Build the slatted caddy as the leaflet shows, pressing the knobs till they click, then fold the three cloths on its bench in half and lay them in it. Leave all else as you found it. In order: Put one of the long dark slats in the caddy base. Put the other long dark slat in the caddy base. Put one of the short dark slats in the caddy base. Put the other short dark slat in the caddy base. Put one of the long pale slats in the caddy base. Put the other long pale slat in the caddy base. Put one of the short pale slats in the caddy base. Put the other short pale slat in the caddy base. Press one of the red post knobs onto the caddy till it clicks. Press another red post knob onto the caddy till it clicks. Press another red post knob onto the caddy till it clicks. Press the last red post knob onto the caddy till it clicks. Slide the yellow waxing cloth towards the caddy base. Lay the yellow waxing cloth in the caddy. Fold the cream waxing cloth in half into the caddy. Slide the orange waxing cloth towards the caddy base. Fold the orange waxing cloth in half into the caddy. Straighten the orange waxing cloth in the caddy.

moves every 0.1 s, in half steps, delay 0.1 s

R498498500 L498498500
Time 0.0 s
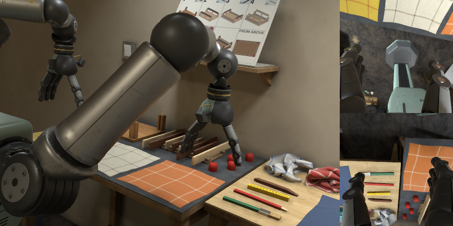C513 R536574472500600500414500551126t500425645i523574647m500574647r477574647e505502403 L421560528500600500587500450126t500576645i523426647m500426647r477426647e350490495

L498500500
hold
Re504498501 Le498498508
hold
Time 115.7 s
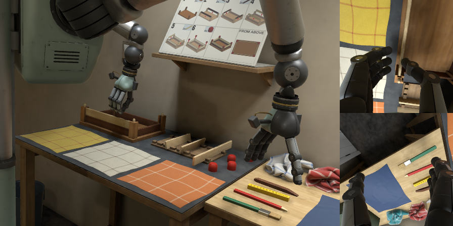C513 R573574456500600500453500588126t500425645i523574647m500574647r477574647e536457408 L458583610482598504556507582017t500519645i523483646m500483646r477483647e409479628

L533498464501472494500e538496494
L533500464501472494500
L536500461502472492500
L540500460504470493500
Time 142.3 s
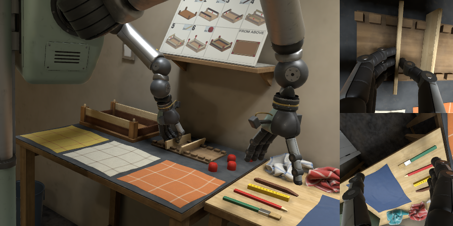C513 R574575456500600500453500588126t500425645i523574647m500574647r477574647e536457409 L516606594533592523580486441002t500512644i523491646m500492646r477492646e445496618

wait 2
L496484501
L491466502502500502500
L483448494506500510500
L475438484511500515500
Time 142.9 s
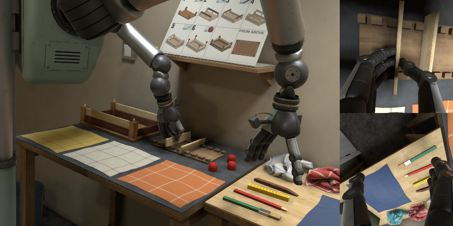C513 R574574456500600500453500588126t500425645i523574647m500574647r477574647e536457409 L515602594531592523580488441002t500512644i523492646m500492646r477492646e446492618

L471438483513500515500
L466440488511500513500e524458485
L455444500510500510500e503460497
L444448510506500510500e484466507
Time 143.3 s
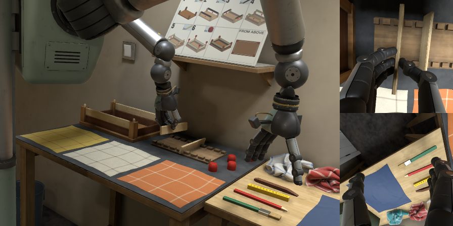C513 R574575456500600500453500588126t500425645i523574647m500574647r477574647e536457409 L508588591522592531580501440002t500512644i523492646m500492646r477493646e449483616

L444460520505500507500e473472512
L445474526505500507500e471472512
L450484532e467466511
L451492536e453478518
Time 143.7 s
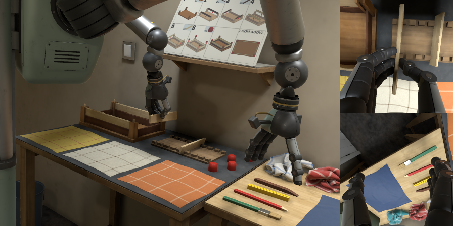C513 R573574456500600500453500588126t500425645i523574647m500574647r477574647e536457409 L498581595518592534580507440002t500512644i523492646m500492646r477493646e443478618

L450494540
L447496543
L445496545e420516527
L444496547
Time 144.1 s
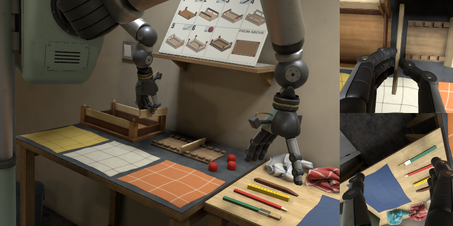C513 R574575456500600500453500588126t500425645i523574647m500574647r477574647e536457409 L487580604517592534580508440002t500512644i523492646m500492646r477493646e430475623

L444496549
L444498549
L446496549
L446496549
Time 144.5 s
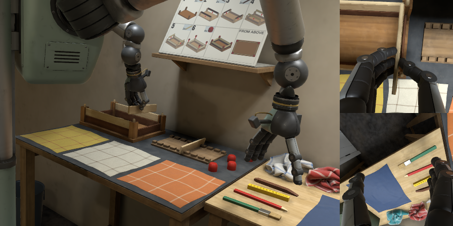C513 R573574456500600500453500588126t500425645i523574647m500574647r477574647e536457409 L475579615517592534580508440002t500512644i523492646m500492646r477493646e409479628

L444498549
L444500547
L446500547
L448498548
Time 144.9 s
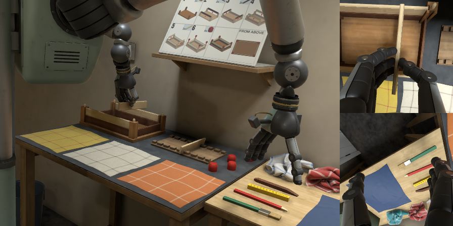C513 R573574457500600500453500588126t500425645i523574647m500574647r477574647e536457409 L462579627517592534580508440002t500512644i523492646m500492646r477493646e383486626

L448498548
L449498546
L449498546i500511496m500512495r500512495
L451498546
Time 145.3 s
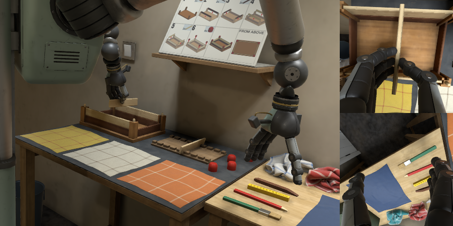C513 R573574457500600500453500588126t500425645i523574647m500574647r477574647e536457409 L452579637517592535580508440002t500512644i523492646m500492646r477493646e370491621

L450498548
L448500548
L449500546
L449500546
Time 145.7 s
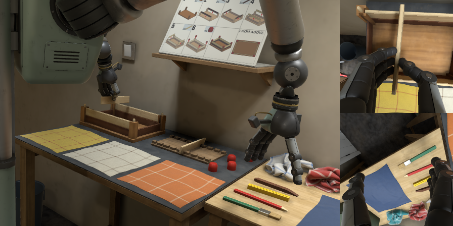C513 R573574457500600500453500588126t500425645i523574647m500574647r477574647e536457409 L439579649517592535580508440002t500512644i523492646m500492646r477493646e355497613

L449500544
L448500541
L453502536
L458502531
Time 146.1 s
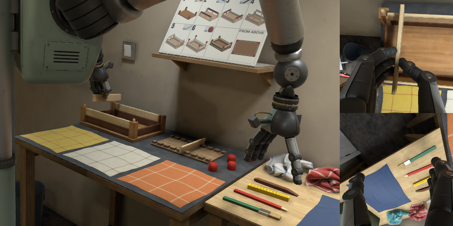C513 R573574457500600500453500588126t500425645i523574647m500574647r477574647e536457409 L428580659517592535580508440002t500512644i523492646m500492646r477493646e348499607

L466506521
L476508515
L488506506
L496500499
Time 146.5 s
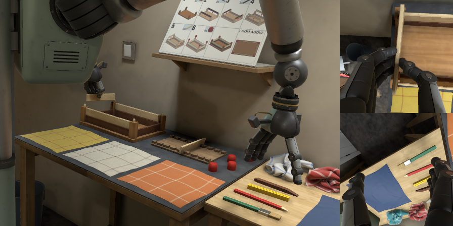C513 R573574457500600500453500588126t500425645i523574647m500574647r477574647e536457409 L422582664517592535580508440002t500512644i523492646m500492646r477493646e346499605

hold
hold
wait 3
L501498496
Le502508500
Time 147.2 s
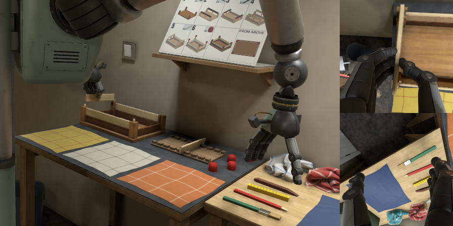C513 R573574457500600500453500588126t500425645i523574647m500574647r477574647e536457409 L422582664517592535580508440002t500512644i523492646m500492646r477493646e346499605

hold
hold
hold
hold
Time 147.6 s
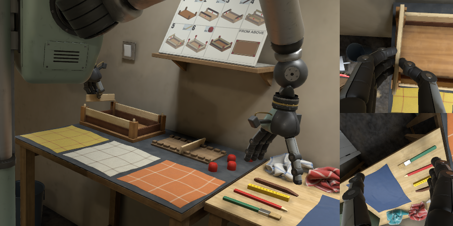C513 R573574457500600500453500588126t500425645i523574647m500574647r477574647e536457409 L422582664517592535580508440002t500512644i523492646m500492646r477493646e346501605

L498500498502500500500
L499500496504500501500
L499500496506500499500
L499502496
L498502498504498501500
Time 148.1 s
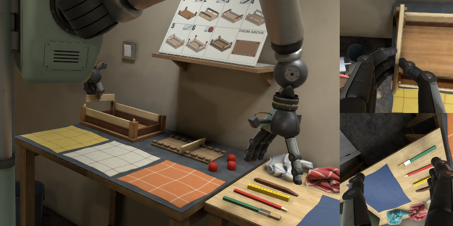C513 R573574457500600500453500588126t500425645i523574647m500574647r477574647e536457409 L422582664517591538580510440002t500512644i523492646m500492646r477493646e345501604

L498502498506498501500
L499500496506500501500
L499500496506500501500
L498500498
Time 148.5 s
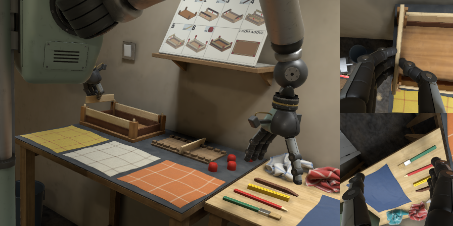C513 R573574457500600500453500588126t500425645i523574647m500574647r477574647e536457409 L422583664516590541580513441002t500512644i523492646m500492646r477493646e344501604

L498502498504498501500
L498502498506498501500
L498502498
L498504498
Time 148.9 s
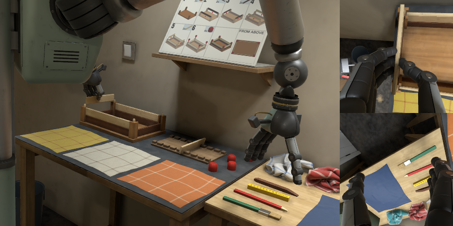C513 R573574457500600500453500588126t500425645i523574647m500574647r477574647e536457409 L422584664514589544580516443002t500512644i523492646m500492646r477493646e344501604

L498506498e503486507
L498506498e505486507
L498506498e505488507
L500504498e503496505
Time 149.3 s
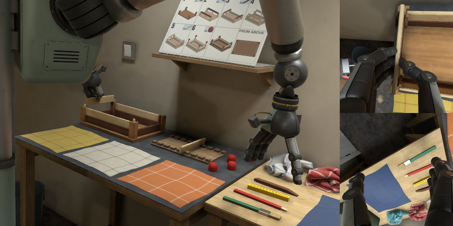C513 R573574457500600500453500588126t500425645i523574647m500574647r477574647e536457409 L422586664514589544580516443002t500512644i523492646m500492646r477493646e345498605

L500504498
L498506498
L498506498
L498508498
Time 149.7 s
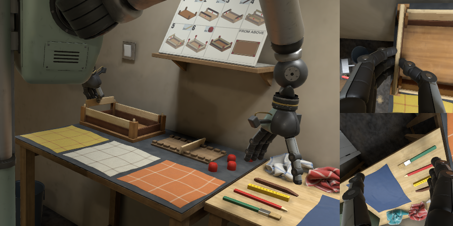C513 R573574457500600500453500588126t500425645i523574647m500574647r477574647e536457409 L422587664514589544580516443002t500512644i523492646m500492646r477493646e345498605

L498508498e506488508
L498508498e508482510
L498510498m500513494r500511495
L498510498
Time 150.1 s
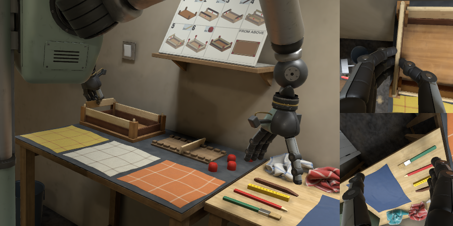C513 R573574457500600500453500588126t500425645i523574647m500574647r477574647e536457409 L422589663514589544580516443002t500512644i523492647m500492646r477493646e346496606

L498508498
L498508498
L498508498e510490509
L498510498e510486510
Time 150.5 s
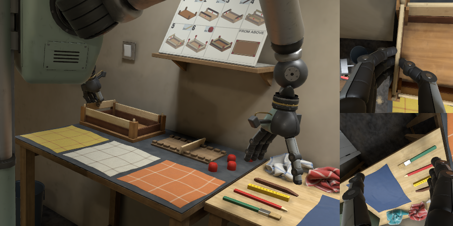C513 R573574457500600500453500588126t500425645i523574647m500574647r477574647e536457409 L422592664514589544580515443002t500512644i523492647m500492646r477493646e347495607

L498510498e508492508
L498508498
L498506498
hold
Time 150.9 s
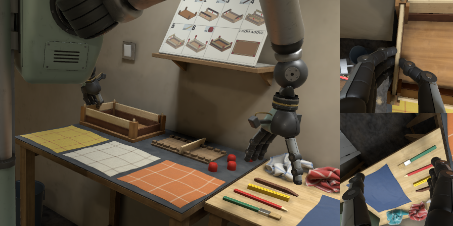C513 R573574457500600500453500588126t500425645i523574647m500574647r477574647e536457409 L422594664514589544580515443002t500512644i523492647m500492646r477493646e348494608

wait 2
Lt500489495i500506498m500507497r500505498
Lt500501500i500501500m500501500r500501500
Li500499500m500499500r500499500
hold
Lt500500499i500499500m500499500r500499500
Li500498500m500499500r500499500
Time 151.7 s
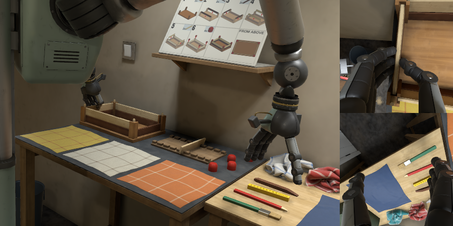C513 R573574457500600500453500588126t500425645i523574647m500574647r477574647e536457409 L422595663514589544580515443006t500514645i523491647m500490647r477491647e348494608

Lt500504500i500494500m500494500r500495500
Lt500507500i500492500m500493500r500492500
hold
Lt500503501i500496500
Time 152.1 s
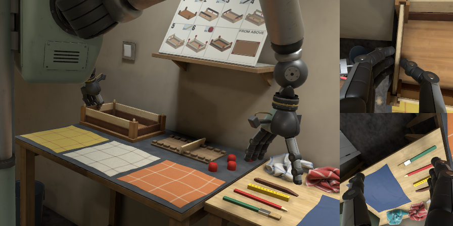C513 R573574457500600500453500588126t500425645i523574647m500574647r477574647e536457409 L422595663514589544580515443015t500518644i523485647m500485647r477486647e348494608

hold
Lt500499501
Lt500499500
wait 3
L498480498
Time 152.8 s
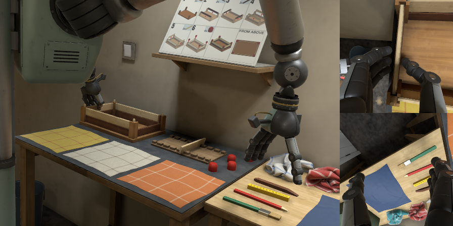C513 R573574457500600500453500588126t500425645i523574647m500574647r477574647e536457409 L422595663514589544580515443018t500519645i523483647m500483647r477483647e348494608

L500460498
L510446492497500497500
L520442482493502496500
L535456471493502496500
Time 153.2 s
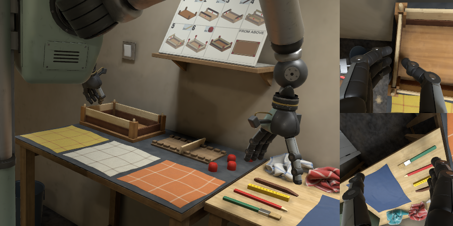C513 R573574457500600500453500588126t500425645i523574647m500574647r477574647e536457409 L423586663516589543581513442018t500519645i523482647m500483647r477483647e347494607

L550474462493500496500
L555488457493500496500e533502526
L551496456e537500527
L551498454496500499500e542500530
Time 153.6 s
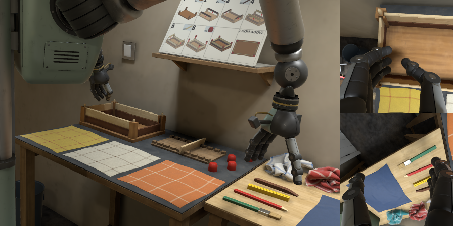C513 R573574457500600499453500588126t500425645i523574647m500574647r477574647e536457409 L436581653519591538580508441018t500519645i523482647m500483647r477483647e352493611

L552498452e548496533
L554498451497500497500
L555498449
L557498447496502499500
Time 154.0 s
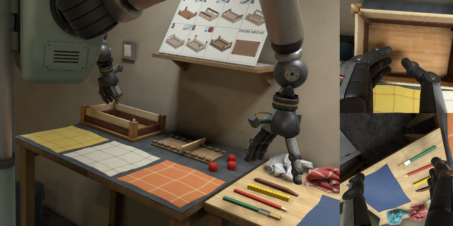C513 R573574457500600500453500588126t500425645i523574647m500574647r477574647e536457409 L448581642520591535581505441018t500519645i523482647m500483647r477483647e363492618

L557498447496502499500
L555498449497500497500
L555498447
L555498447498500500500
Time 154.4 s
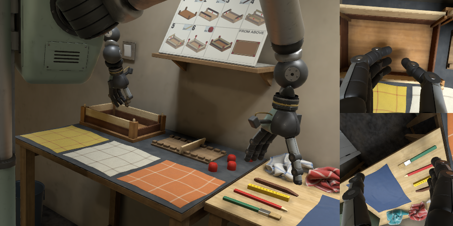C513 R573574457500600500453500588126t500425645i523574647m500574647r477574647e536457409 L459581632521592533580503440018t500519645i523482647m500483647r477483647e373491623

L557498449496500499500
L557498449497500497500e583490515
L555498449e588488512
L554498451500500502500
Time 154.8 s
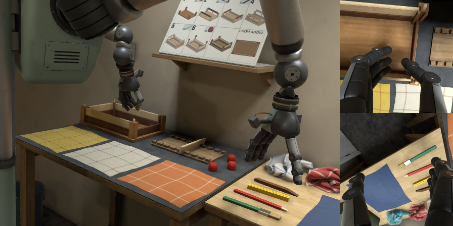C513 R573574457500600500453500588126t500425645i523574647m500574647r477574647e536457409 L473581620522592531580501440018t500519645i523482647m500483647r477483647e396489628

L554500451
L557502449501500504500e612488495
L555504449503500507500e622474485
L557504449503500507500e627464473
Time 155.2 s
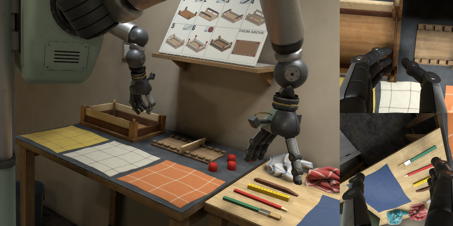C513 R573574457500600500453500588126t500425645i523574647m500574647r477574647e536457409 L486582609519593532580504440018t500519645i523482647m500483647r477483647e420485627

L554506451505500505500e619472465
L554506453505500505500e610482459
L554508453503500507500e601480453
L553510455501500506500e594486448
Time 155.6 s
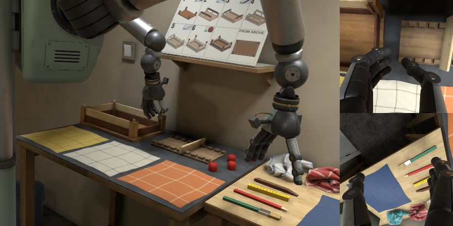C513 R574575456500600500453500588126t500425645i523574647m500574647r477574647e536457409 L498584598514593534580510441018t500519645i523482647m500483647r477483647e444480618

L555510457503500507500
L561510456503498507500e588496436
L565512457505498507500e586496429
L571512459505500507500e578508427
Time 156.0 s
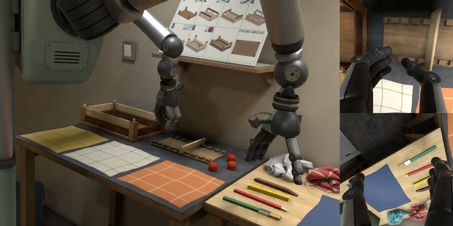C513 R574574456500600500453500588126t500425645i523574647m500574647r477574647e536457409 L512587589508593537580516442018t500519645i523482647m500483647r477483647e463478604

L572516461505500507500
L566518470505500507500
L559522476503500507500
L546526488503500505500
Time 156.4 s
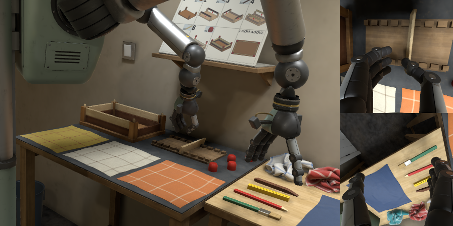C513 R574575456500600500453500588126t500425645i523574647m500574647r477574647e536457409 L527592581502592539579523443018t500519645i523482647m500483647r477483647e477484589

L533530497503500505500
L518530504
L509526506
L503514507
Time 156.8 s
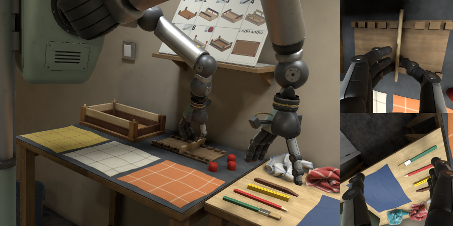C513 R574575456500600500453500588126t500425645i523574647m500574647r477574647e536457409 L532598581500591541578526443018t500519645i523482647m500483647r477483647e481489583

hold
hold
hold
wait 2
L495500503
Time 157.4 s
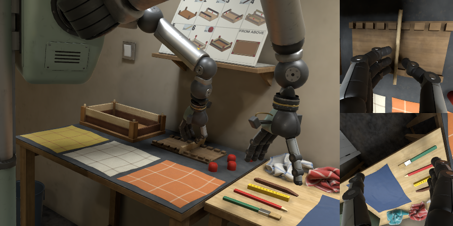C513 R574575456500600500453500588126t500425645i523574647m500574647r477574647e536457409 L533599582500591541578525443018t500519645i523482647m500483647r477483647e481490582

hold
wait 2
L496500499
L496504501
L496508501
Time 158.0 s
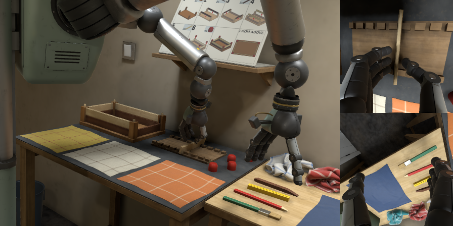C513 R574575456500600500453500588126t500425645i523574647m500574647r477574647e536457409 L533600582500591541578525443018t500519645i523482647m500483647r477483647e481491582

L496510501498502500500
L496510501
L494510501
L496510501
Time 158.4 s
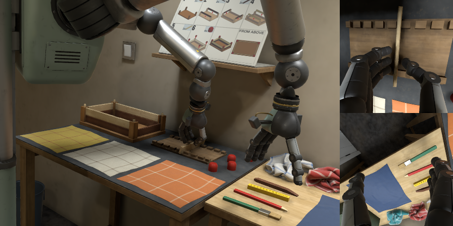C513 R574575456500600500453500588126t500425645i523574647m500574647r477574647e536457409 L532602582501592540578525442018t500519645i523482647m500483647r477483647e481492583

L496510501
L496510501
L495508503
L495508503
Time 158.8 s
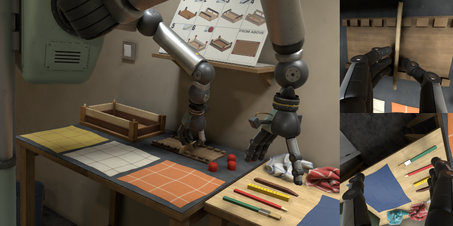C513 R574575456500600500453500588126t500425645i523574647m500574647r477574647e536457409 L532604582501592540578525442018t500519645i523482647m500483647r477483647e481494583

L495508503
L495510503
L493510503
L493508503
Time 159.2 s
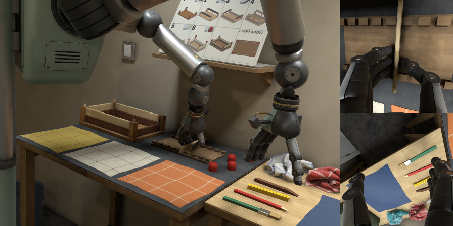C513 R574575456500600500453500588126t500425645i523574647m500574647r477574647e536457409 L532607582501592540578525442018t500519645i523482647m500483647r477483647e481495583

hold
hold
Lt500499500i500501500m500501500r500501500
Lt500496500i500505500m500504500r500504500
Lt500495500i500506500m500505500r500505500
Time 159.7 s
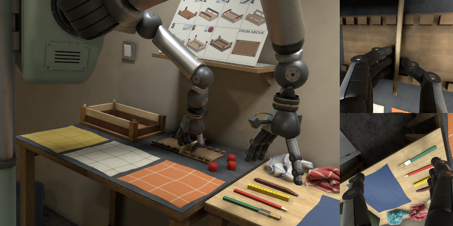C513 R574575456500600500453500588126t500425645i523574647m500574647r477574647e536457409 L531608583501592540578525442018t500519645i523483647m500483647r477483647e480496583

Lt500495500i500506500m500506500r500506500
Lt500495500i500506500m500506500r500506500
Lt500495500i500506500m500506500r500506500
Lt500495500i500506500m500506500r500506500
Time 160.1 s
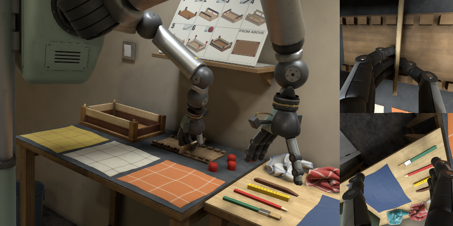C513 R574575456500600500453500588126t500425645i523574647m500574647r477574647e536457409 L531608583501592540578525442007t500514645i523489647m500489647r477489647e480496583

Lt500495498i500503499m500503499r500503499
L498500500t500487493i500507496m500507496r500507496
Lt500479488i500511494m500511494r500511494
Lt500478488i500512494m500512494r500512494
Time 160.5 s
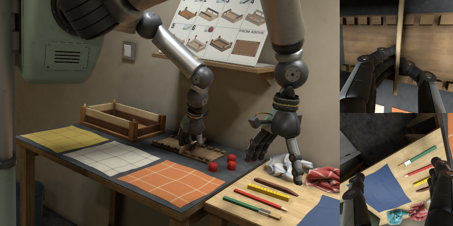C513 R574575456500600500453500588126t500425645i523574647m500574647r477574647e536457409 L531608583501592540578525442003t500511644i523491647m500491647r477491647e480496583

Li500513494m500513494r500513494
hold
Lr500512495
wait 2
L500486498
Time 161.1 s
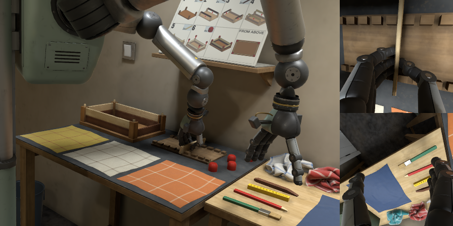C513 R574575456500600500453500588126t500425645i523574647m500574647r477574647e536457409 L531608583501592540578525442002t500511644i523491647m500491646r477491646e481496583

L501470496500500498500
L495454497495502493500
L486444499491502488500
L477446501491500488500
